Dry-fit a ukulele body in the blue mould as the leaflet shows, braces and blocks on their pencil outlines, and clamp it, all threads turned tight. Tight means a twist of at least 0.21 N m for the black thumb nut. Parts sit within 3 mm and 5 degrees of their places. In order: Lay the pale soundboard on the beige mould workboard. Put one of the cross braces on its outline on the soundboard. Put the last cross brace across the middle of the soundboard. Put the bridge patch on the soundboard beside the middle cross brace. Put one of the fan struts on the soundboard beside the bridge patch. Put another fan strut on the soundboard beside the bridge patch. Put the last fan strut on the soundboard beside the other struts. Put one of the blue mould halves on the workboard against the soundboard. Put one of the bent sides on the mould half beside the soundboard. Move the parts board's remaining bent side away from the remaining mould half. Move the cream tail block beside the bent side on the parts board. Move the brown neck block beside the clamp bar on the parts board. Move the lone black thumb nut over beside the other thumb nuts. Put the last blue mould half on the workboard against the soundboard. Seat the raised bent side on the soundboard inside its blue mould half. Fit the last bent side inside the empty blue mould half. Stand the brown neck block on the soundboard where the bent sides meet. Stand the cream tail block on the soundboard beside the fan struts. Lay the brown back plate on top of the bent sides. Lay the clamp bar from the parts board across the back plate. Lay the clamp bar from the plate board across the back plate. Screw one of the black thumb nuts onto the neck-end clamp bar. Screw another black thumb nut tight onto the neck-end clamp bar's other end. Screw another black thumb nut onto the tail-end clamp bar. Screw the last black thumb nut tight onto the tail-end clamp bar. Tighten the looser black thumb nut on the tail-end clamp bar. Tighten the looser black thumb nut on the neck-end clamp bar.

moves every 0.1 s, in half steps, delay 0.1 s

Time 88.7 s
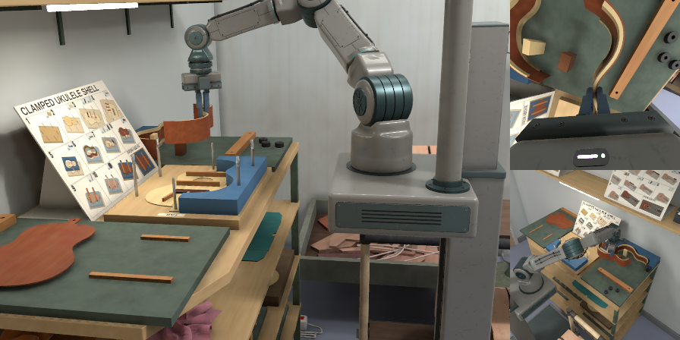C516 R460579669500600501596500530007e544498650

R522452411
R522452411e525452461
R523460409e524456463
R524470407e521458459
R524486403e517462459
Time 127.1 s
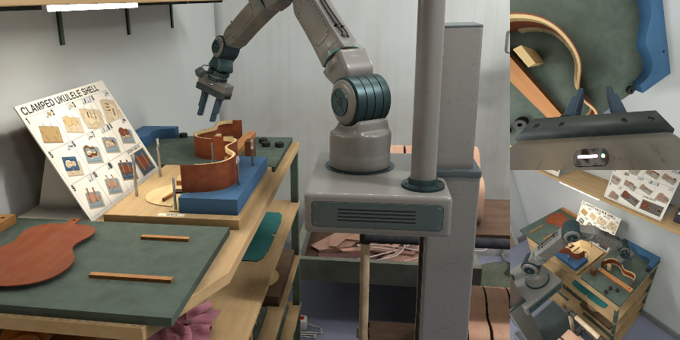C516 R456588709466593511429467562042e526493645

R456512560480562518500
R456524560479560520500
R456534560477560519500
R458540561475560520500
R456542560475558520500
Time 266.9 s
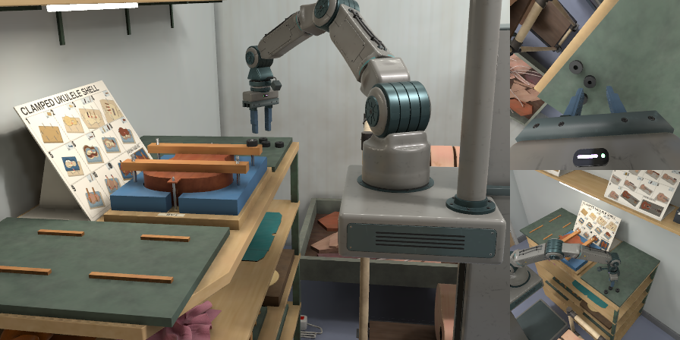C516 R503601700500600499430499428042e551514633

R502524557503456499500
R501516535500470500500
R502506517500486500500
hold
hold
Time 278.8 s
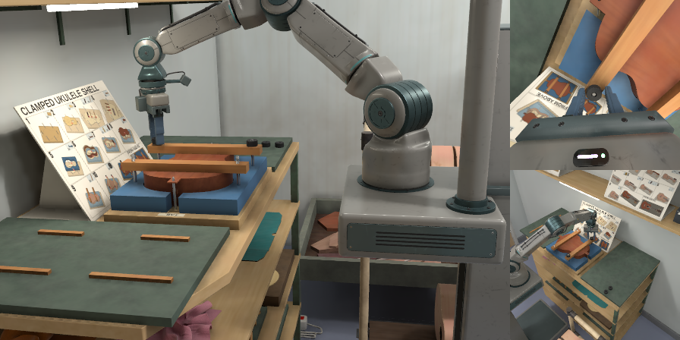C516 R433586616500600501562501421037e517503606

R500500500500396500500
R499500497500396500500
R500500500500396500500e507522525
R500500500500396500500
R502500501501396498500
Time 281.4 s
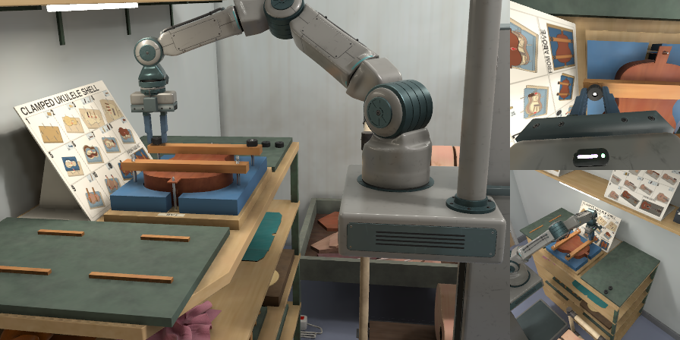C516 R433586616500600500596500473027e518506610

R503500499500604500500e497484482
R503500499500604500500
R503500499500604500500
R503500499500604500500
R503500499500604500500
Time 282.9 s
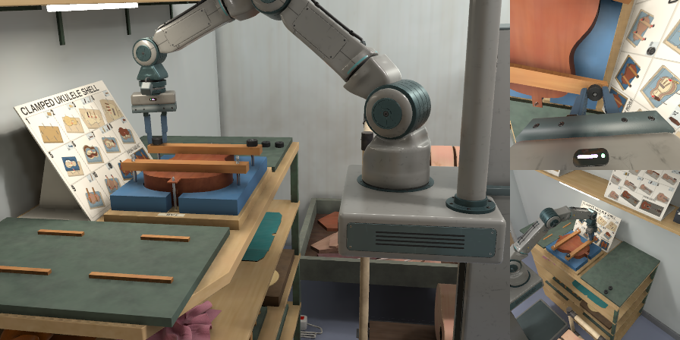C516 R433586616500600501401500510027e511496590

R502498497500604500500
R502498497500604500500e493496480
R501498498499604502500
R501498498499604502500
R501498498500604500500
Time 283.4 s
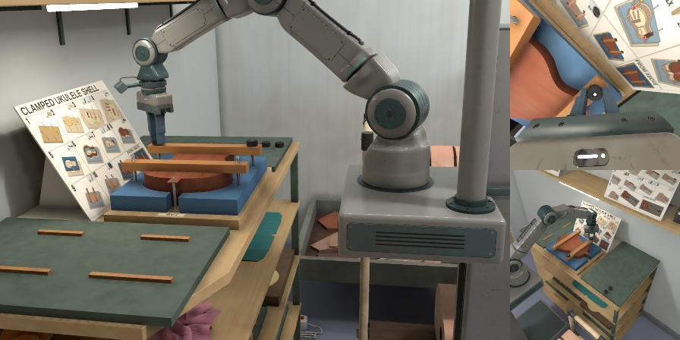C516 R433586616499600500454499589027e509495583

R501498498500604500500
R501498498500580500510
R501498498500538500500
hold
hold
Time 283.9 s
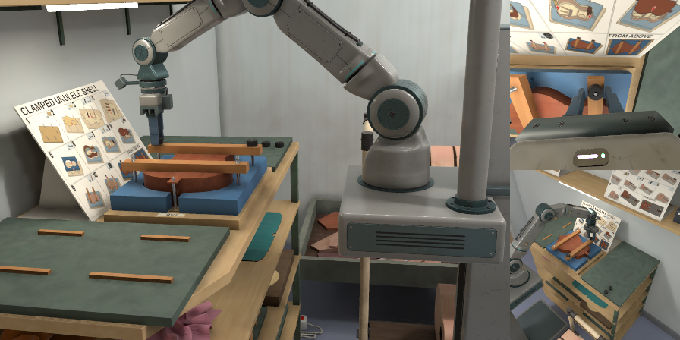C516 R433586616499600500509500600037e507495579

R500502500
hold
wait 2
R500500500500456500500
R500500500500412500500e510500527
R500498500500398500500
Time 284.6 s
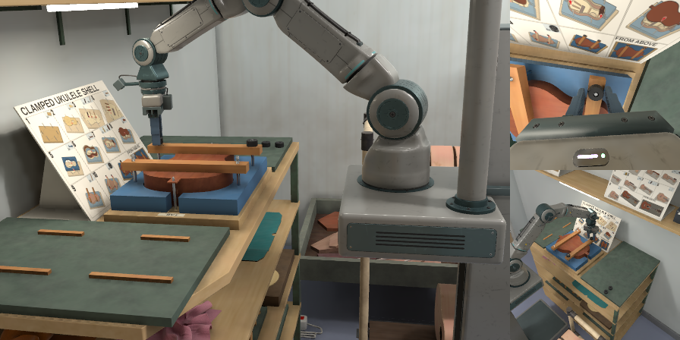C516 R433586616500600500476499597037e508495581

R502500501500396500500
R500500500500396500500
R500500500500396500500
R500500500501396498500e511506529
R500500500501396498500
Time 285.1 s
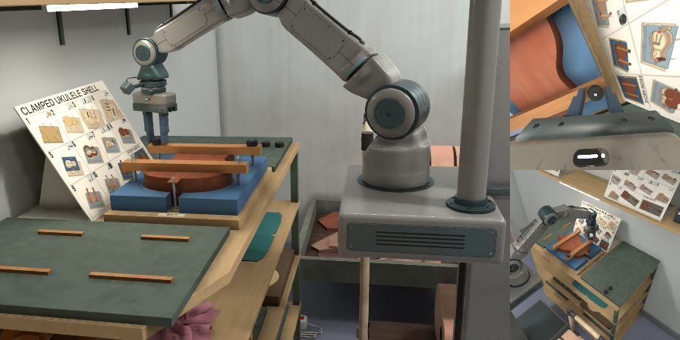C516 R433586616500600501406500534037e511496588

R499498502500396500500
R500498500500396500500
R501500498500396500500
R500500500500396500500
R500500500500396500500e511512529
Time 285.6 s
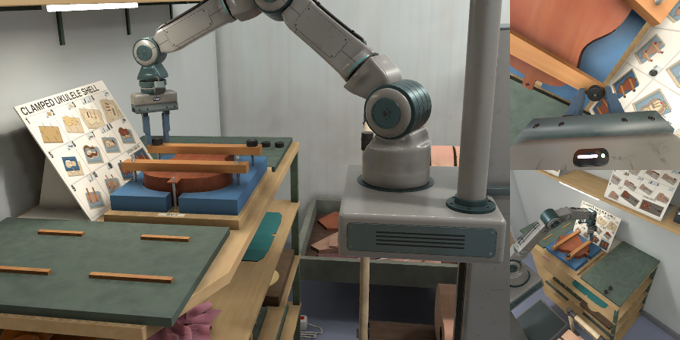C516 R433586616499600501420500440037e513497595

R500500500500396500500
R502500501501396498500
R500500500501396498500
R500500500500396500500
R500500500500396500500e509516528
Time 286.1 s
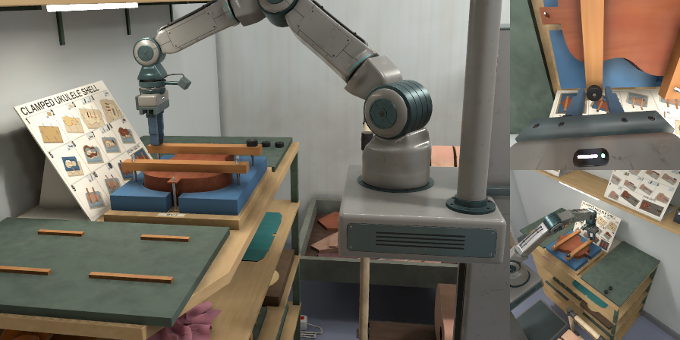C516 R433586616500600501507501400037e516500602

R500500500500396500500
R500500500500396500500
R500500500501396498500
R500500500501396498500
R500500500500396500500e508518526
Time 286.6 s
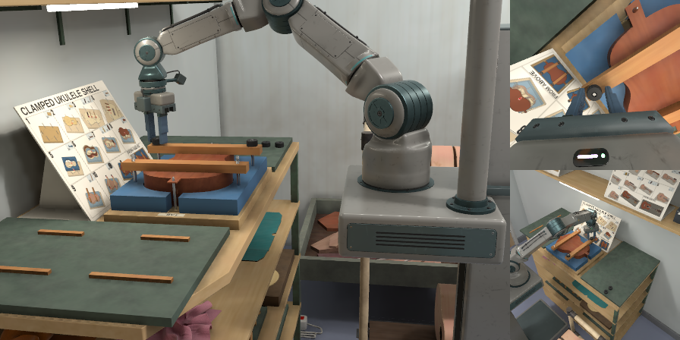C516 R433586616500600501587500451037e518505608

R500500500500396500500
R502500501500396500500
R500500500500396500500
R500500500500396500500e506524522
R500500500500396500500
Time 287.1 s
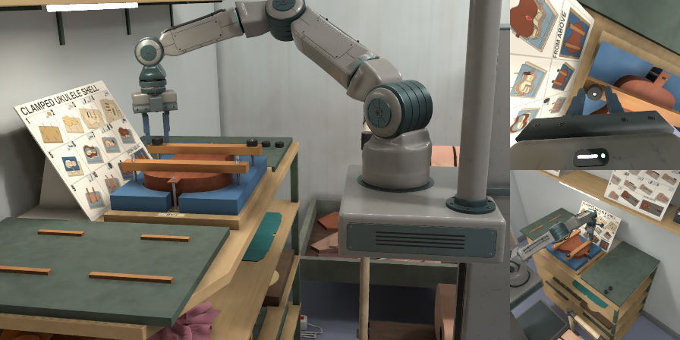C516 R433586616500600500589500547037e519510614

R500500500500396500500
R501500498500404500500
R500500500500440500500
hold
hold
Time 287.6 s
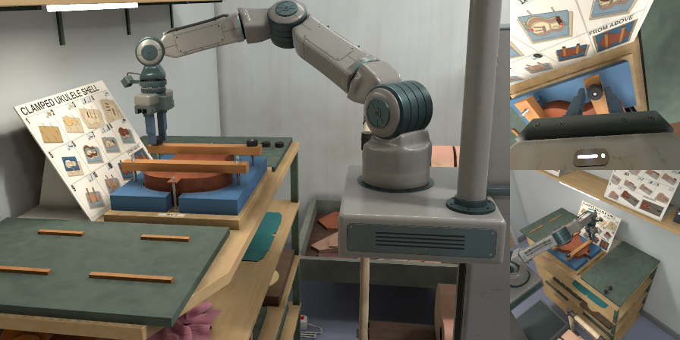C516 R433586616500600500541500591037e520514617

hold
R500500500500500500486
hold
hold
hold
R500500500500524500500e500500500
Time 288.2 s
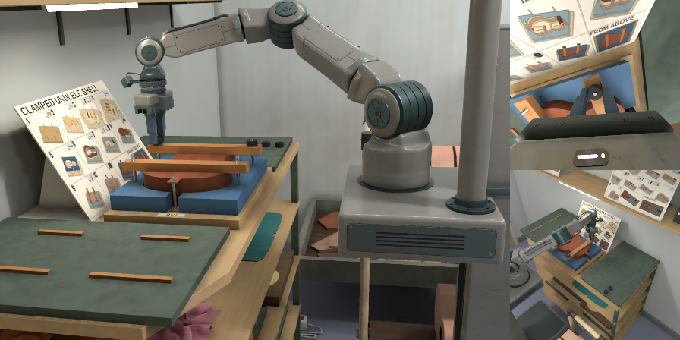C516 R433586616500600500541500591027e520514617

R500500500500566500495
R500500500500594500500
R500500500500604500500e497480485
R500500500500604500500
R500500500500604500500
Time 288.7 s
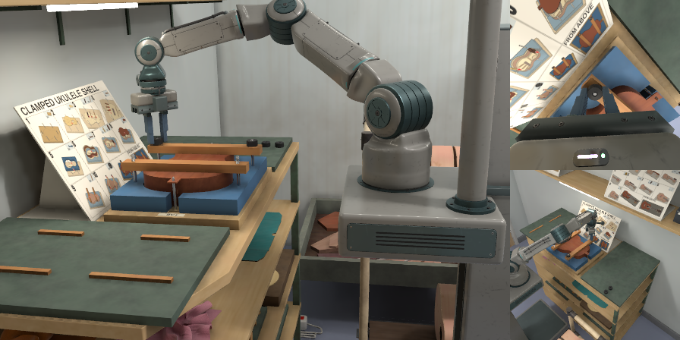C516 R433586616500600500587500550027e519511614

R500500500500604500500
R500500500500604500500e497484482
R500500500500604500500
R503500499500604500500
R503500499500604500500
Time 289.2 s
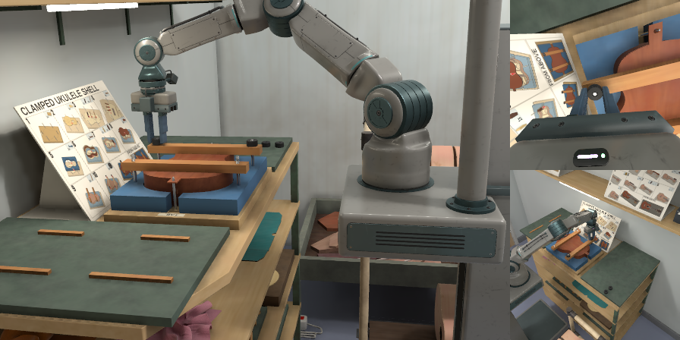C516 R433586616500600500584500446027e518504607

R503500499500604500500e493486480
R503500499500604500500
R503500499500604500500
R503500499500604500500
R503500499500604500500
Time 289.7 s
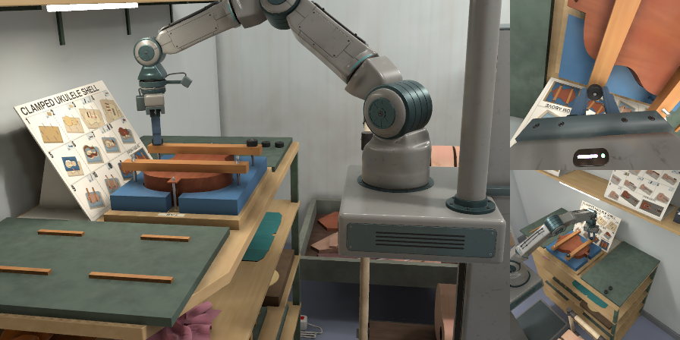C516 R433586616499600501502501400027e516500601

R504500498498604499500e491490479
R504500498498606499500
R502500497498604499500
R502500497498604499500
R502500497500604500500e491492479
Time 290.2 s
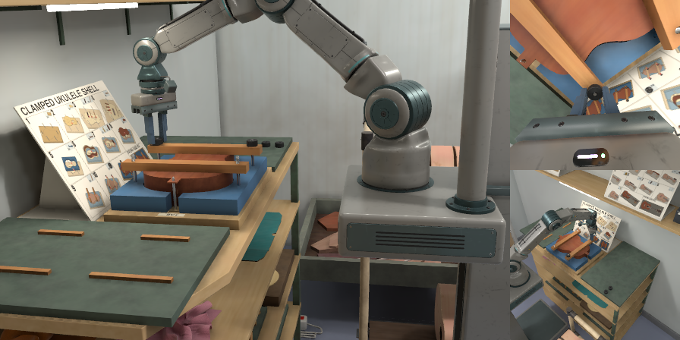C516 R433586616499600501417500444027e513497594

R502500497500604500500
R502500497498604499500
R502500497498604499500
R502500497500604500500
R501500498500604500500
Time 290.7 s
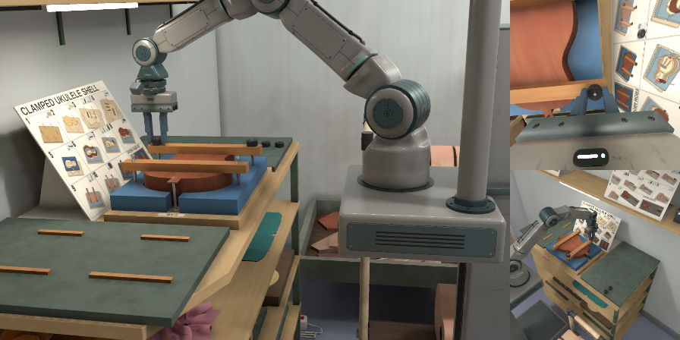C516 R433586616500600501408500539027e510496587

R501500498500604500500e491498479
R501500498500604500500
R501500498500604500500
R501500498500604500500
R501500498500580500510
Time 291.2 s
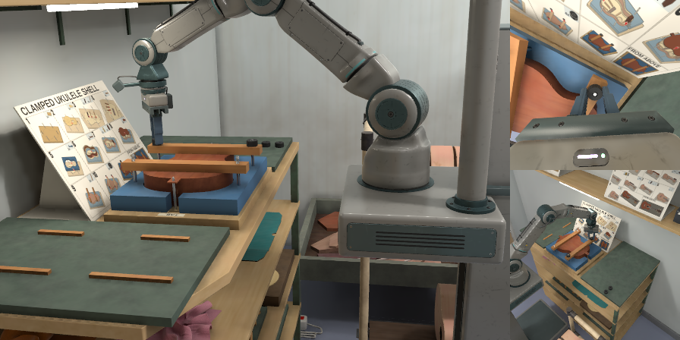C516 R433586616500600501482499598027e507495580

R501500498500538500500
hold
hold
R500500500
hold
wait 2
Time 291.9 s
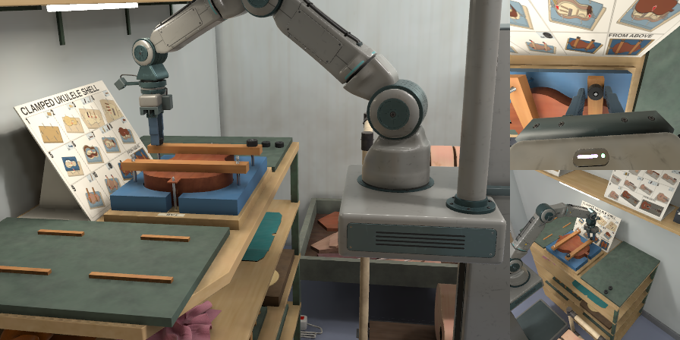C516 R433586616500600500509500600037e507495579

R500500500500456500500
R500500500500412500500e513500526
R500498500500398500500
R501498503500396500500
R500500500500396500500
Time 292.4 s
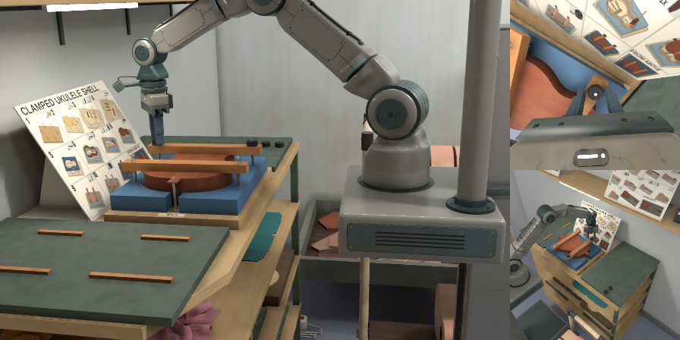C516 R433586616500600501441499581037e509495584

R500502500500396500500
R500500500500396500500
R500500500500396500500e512506530
R500500500500396500500
R502500501501396498500
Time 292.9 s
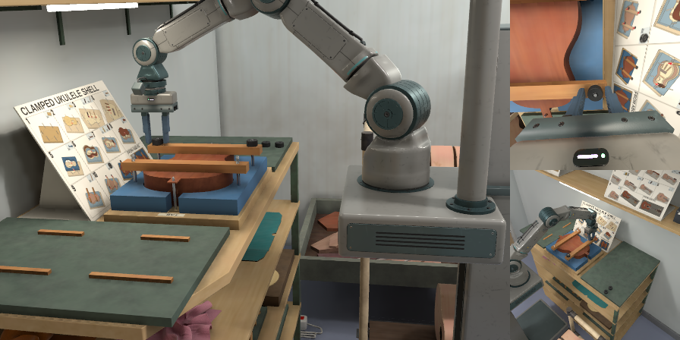C516 R433586616499600500400499495037e512496591

R500498500501396498500
R500500500500396500500
R500500500500396500500e510510531
R500500500500396500500
R500500500500396500500
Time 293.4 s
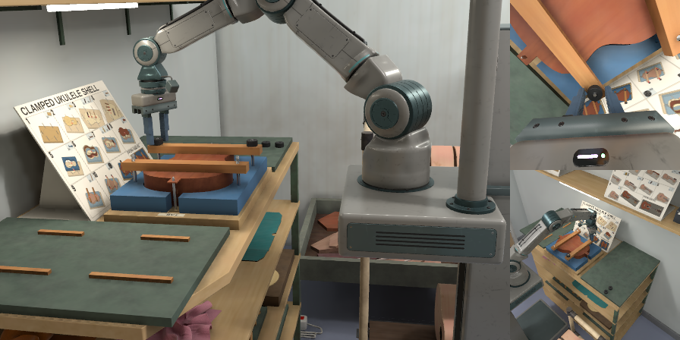C516 R433586616499600501450500413037e515499598

R500500500500396500500
R500500500501396498500
R500500500501396498500e508516526
R500500500500396500500
R500500500500396500500
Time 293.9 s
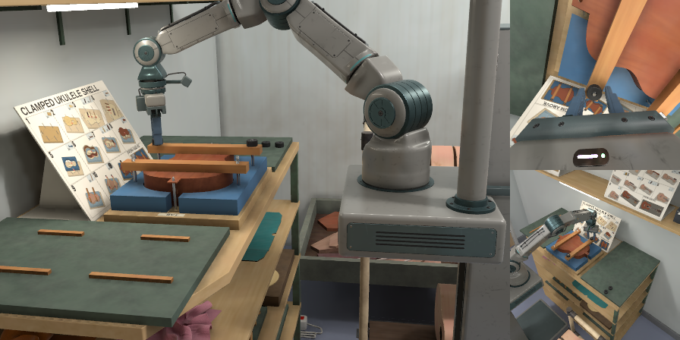C516 R433586616500600501545501411037e517502605

R500500500500396500500
R500500500500396500500
R502500501500396500500e507520525
R502500501501396498500
R500500500500396500500
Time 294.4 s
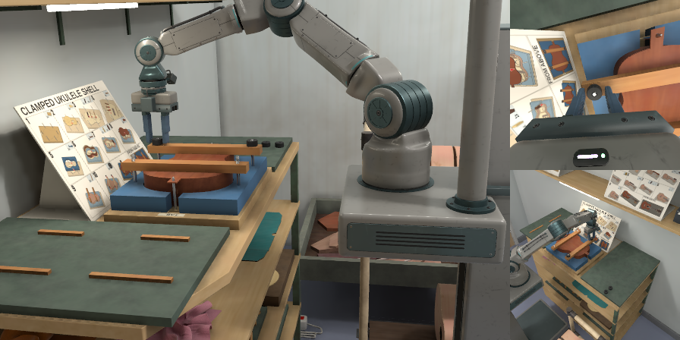C516 R433586616500600500599500489037e519507611

R498500499500396500500e506520522
R500500500500396500500
R500500500500398500500
R500500500500398500500e505524519
R501500498500402500500
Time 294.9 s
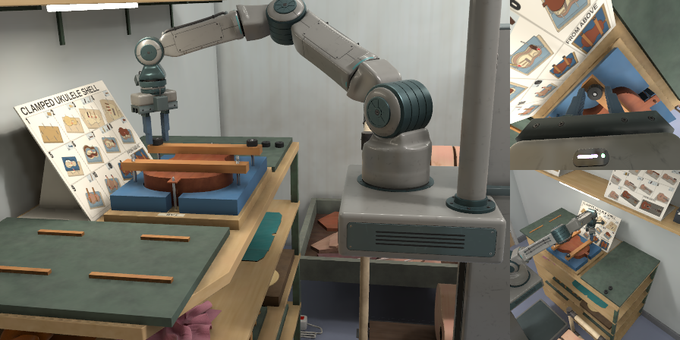C516 R433586616500600500564500577037e520513616

R500500500500440500500
R500500500500480500500
hold
hold
R500500500500500500463
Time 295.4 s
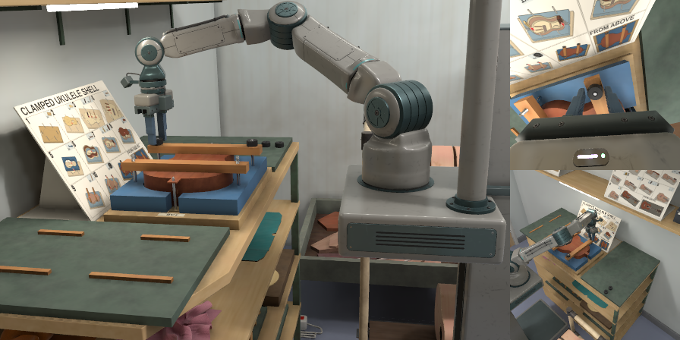C516 R433586616500600500541500591037e520514617

hold
hold
hold
R500498500500508500500
R500500500500544500500
R500500500500584500500
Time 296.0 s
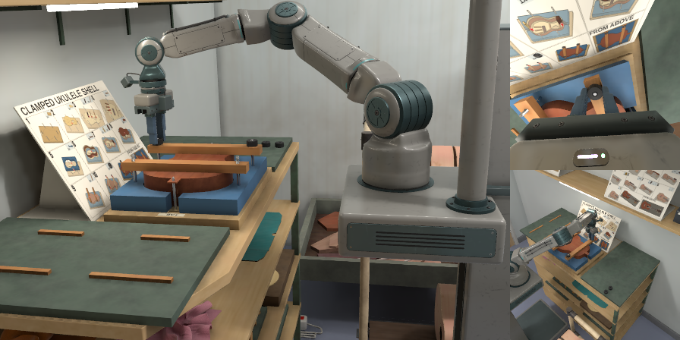C516 R433586616500600500547500588026e520513617

R500500500500602500500e497480485
R500500500500604500500
R500500500500604500500
R500500500500604500500e497482482
R500500500500604500500
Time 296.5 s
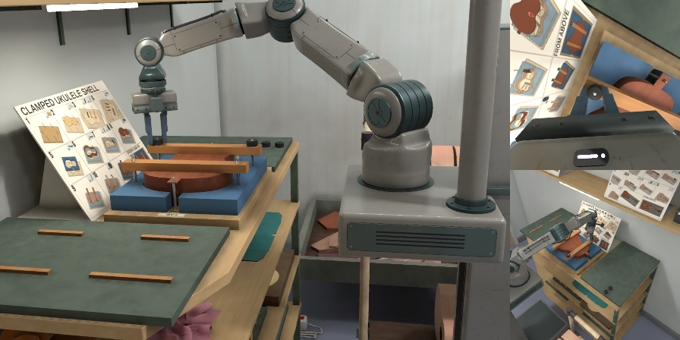C516 R433586616500600500599500512026e519508612

R500500500500604500500
R502500501500604500500e496482479
R503500499500604500500
R503498499500604500500
R503498499500604500500e493486480
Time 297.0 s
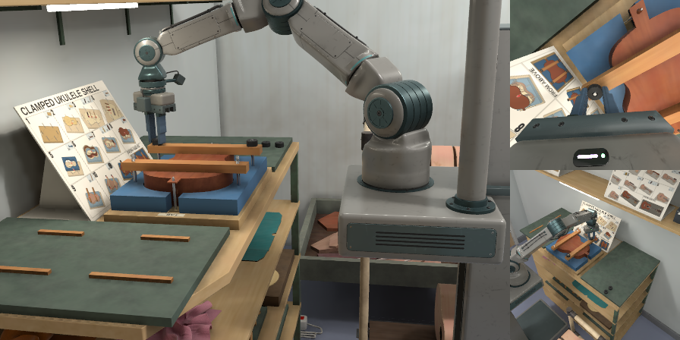C516 R433586616499600500565500424026e517503605

R503498499500604500500
R503498499500604500500
R503498499500604500500
R503498499500604500500
R504498498500604500500e491488479
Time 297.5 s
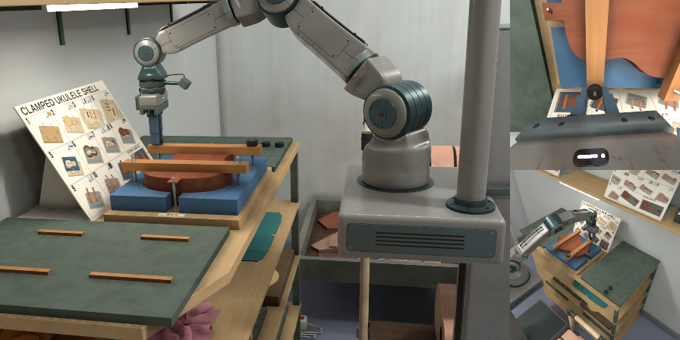C516 R433586616499600501472500404026e515499599

R502498497500604500500
R502498497498604499500
R502498497498604499500
R502498497500604500500
R502498497500604500500e493492480
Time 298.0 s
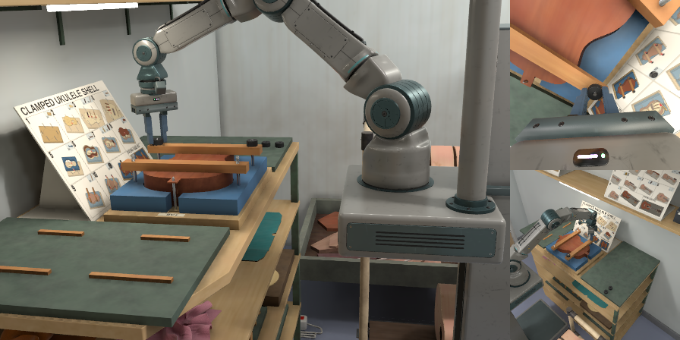C516 R433586616500600501404500471026e512497592

R502498497499604502500
R502498497499604502500
R502498497500604500500
R502498497500604500500
R501498498500604500500
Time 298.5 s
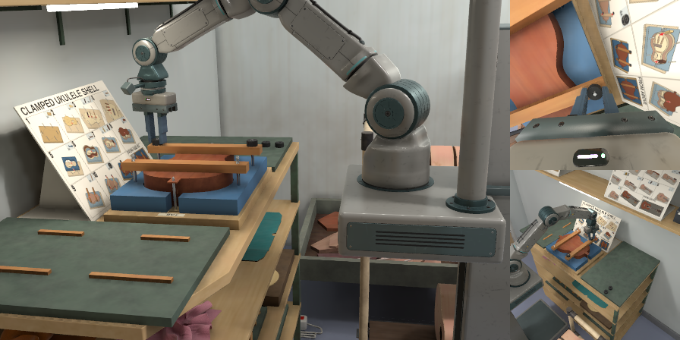C516 R433586616500600501423500564026e509495585

R501498498500604500500
R499498497500604500500e491500479
R499498497500598500500
R501498498500562500500
R501498498500524500500
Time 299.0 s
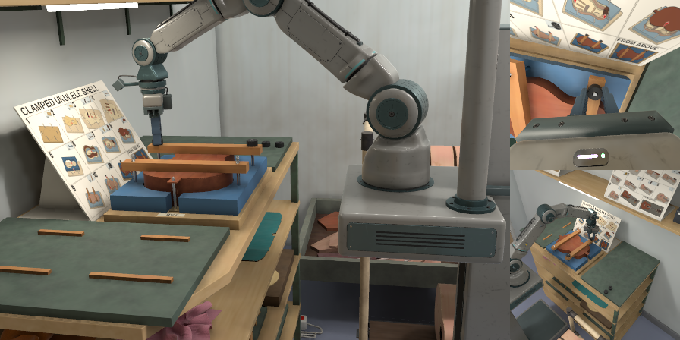C516 R433586616500600500504500600027e507495580

hold
hold
R501498498500502500510
hold
hold
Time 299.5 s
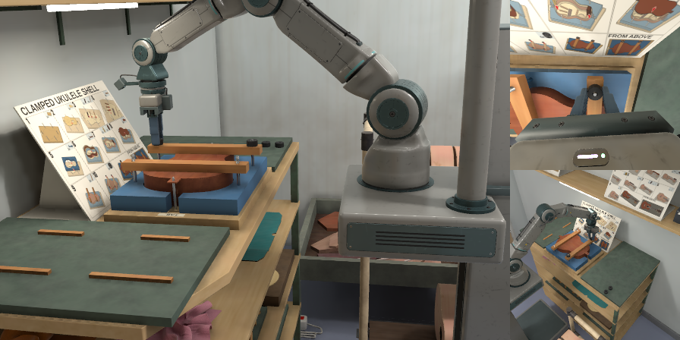C516 R433586616500600501508499600037e507495580

hold
R500502500
hold
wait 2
R502480504500498500500
R508464509500492500500
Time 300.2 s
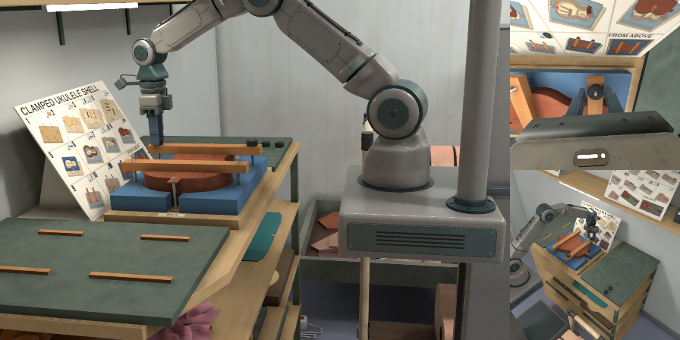C516 R433586616500600500509500600037e507495580

R523468525500476500500
R536484542500460500500
R551500560500444500500
R561508570500432500505
R565510575500428500500
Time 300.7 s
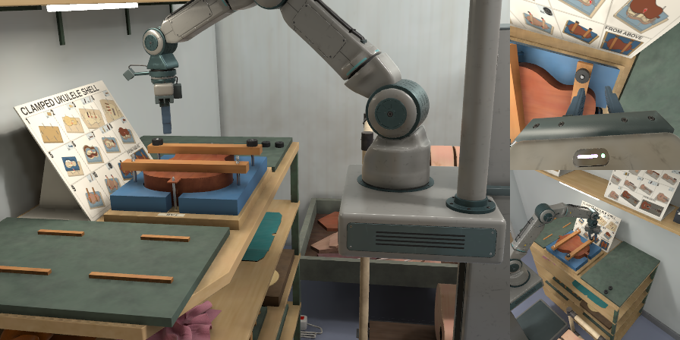C516 R443581627500600501473499596037e515490587

R565512575500428500500e545494554
R565514575500428500500
R567514576498428499500
R565516572498428499500
R565520572500428500500
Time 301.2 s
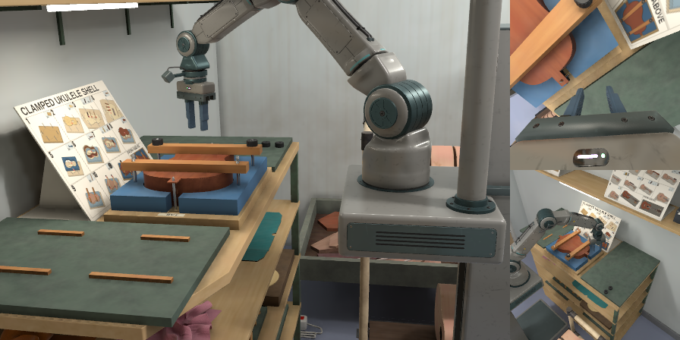C516 R461585647500600500418500558042e527490601

R565522575500426500500
R565524575500426500500
R565528575500428500500
R564528574500428500500e545526554
R564530574500428500500e547530555
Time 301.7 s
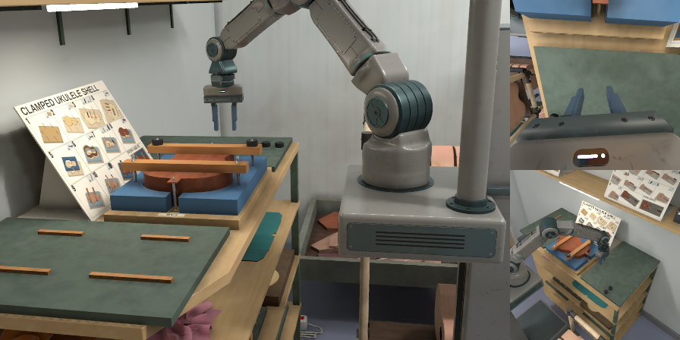C516 R479591667500600500400500492042e538495615

R565532575500428500500e546534552
R566534573500428500500
R565534572500428500500
R561532570502430501500
R555530564502436501500
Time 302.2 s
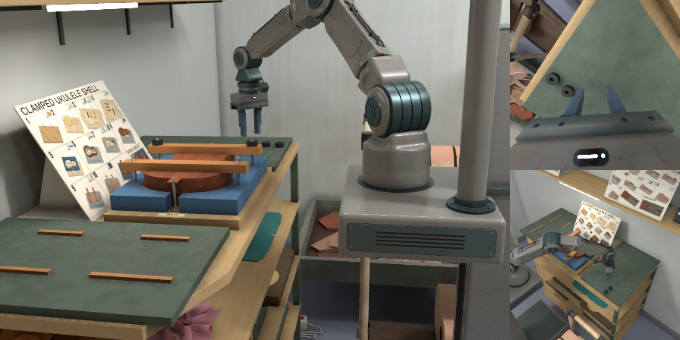C516 R497600687500600499428500431042e550506628

R542524547500452500500
R526516531500470500500
R513506514501486498500
hold
R500500500
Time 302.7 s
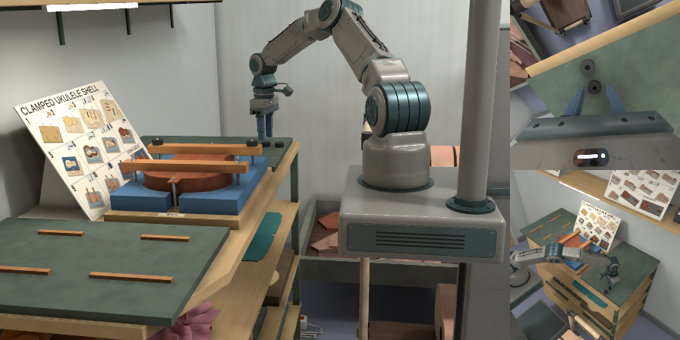C516 R506605697501600500454500411042e554511632

hold
hold
R501504498500506500500
R501510498502512501500
R500514500502512501500
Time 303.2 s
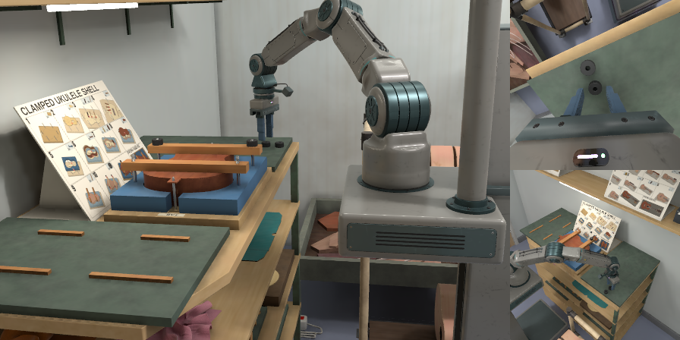C516 R506606696500600500450500414042e554511632

R500516500499512502500
R500520500
R500520500500502500500
R500512500
R500504500
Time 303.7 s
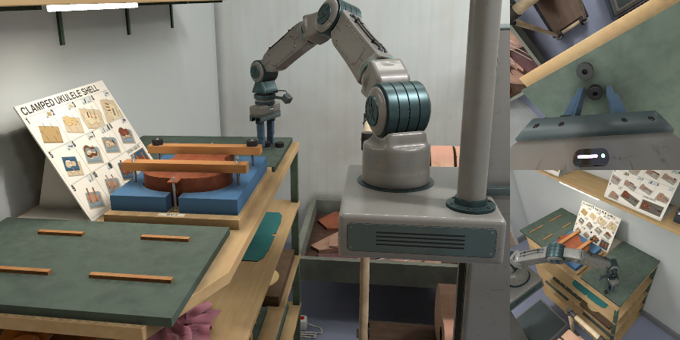C516 R506611696500600500445500416042e553513633

hold
hold
R500500500500500500460
R500500500500500500460
R500500500500500500467
hold
